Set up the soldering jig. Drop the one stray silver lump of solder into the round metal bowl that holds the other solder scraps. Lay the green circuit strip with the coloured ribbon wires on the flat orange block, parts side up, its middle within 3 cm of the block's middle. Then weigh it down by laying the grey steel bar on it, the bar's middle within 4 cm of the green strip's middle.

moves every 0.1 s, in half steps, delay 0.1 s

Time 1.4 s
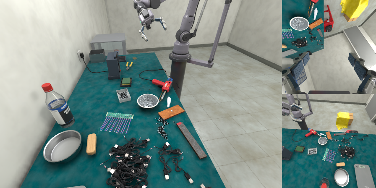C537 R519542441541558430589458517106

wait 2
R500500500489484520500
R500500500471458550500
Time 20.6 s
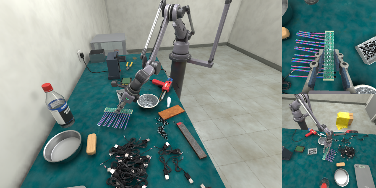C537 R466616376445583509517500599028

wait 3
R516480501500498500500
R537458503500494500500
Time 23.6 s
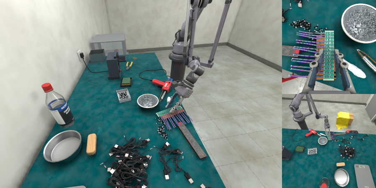C537 R536623381449583478461500592028

R500500500500500500509
hold
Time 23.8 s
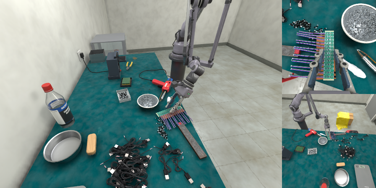C537 R536623381449583478461500592033

hold
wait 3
R500478500500498500500
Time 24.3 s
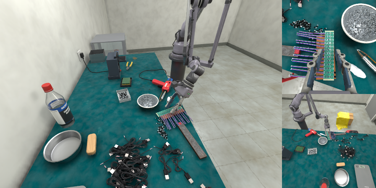C537 R536623381449583478461500592038

R500458497500494500500
R503456489500480500500
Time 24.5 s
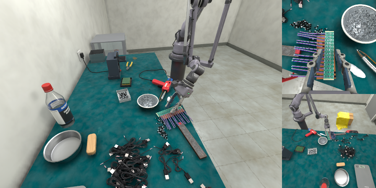C537 R536621381449583478461500592038

R506464480499468501514
R508474472499462501500
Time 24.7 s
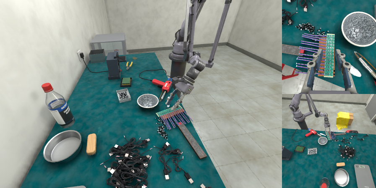C537 R537616380450583475455500589038

R511484463499462501500
R513492459499462501500
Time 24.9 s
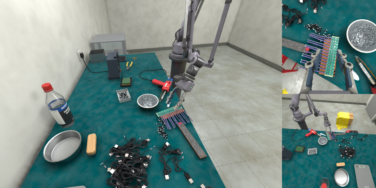C537 R538613377454583468443500582051

R513498459500462500500
R513502459499462499500
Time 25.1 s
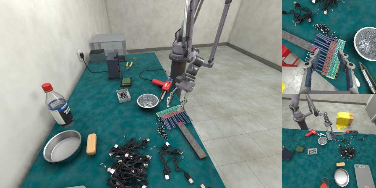C537 R539612371460582459429500570052

R514502458497462500500
R511502458499462501500
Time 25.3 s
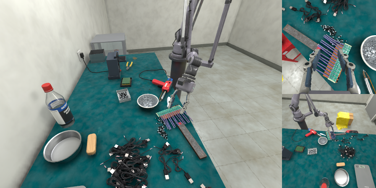C537 R540612368465583455422501562052

R511502458500462500500
R514502458499462499500
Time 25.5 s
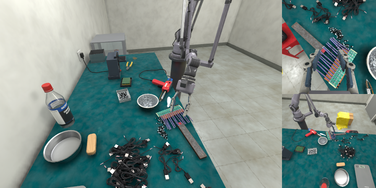C537 R542612363472582450413500550052

R513502459497462500500
R513502459499462501500
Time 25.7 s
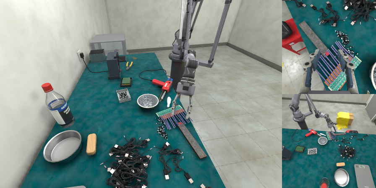C537 R543613358480582447407501537052

R513504459500462500500
R511502458500462500500
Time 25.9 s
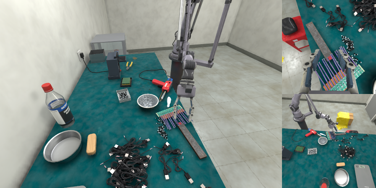C537 R545613354487582444403501523052

R511502458497460500500
R513502459497460500500
